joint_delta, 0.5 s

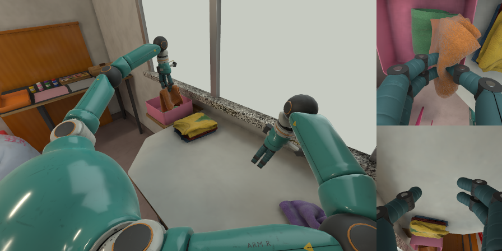R joints 119 75 -66 92 -71 84 41, 581 -180 128, 7 33 -94, -99 -9 -10, 49, tips 0 -33 145, 12 32 146, -12 33 146. L joints 135 75 -86 46 -80 105 -89, 628 458 184, 0 -1 -100, 0 -100 1, 5, tips 0 17 146, 12 -5 147, -12 -5 148. Torso joints 274. Base. Camera 105 -405 598, 50 66 -56, 77 -64 -8

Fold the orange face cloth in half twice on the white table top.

R500500500500500500500501i500500500m500500500 L487497508549509484550495t500485494i500511495m500512495 B500500500
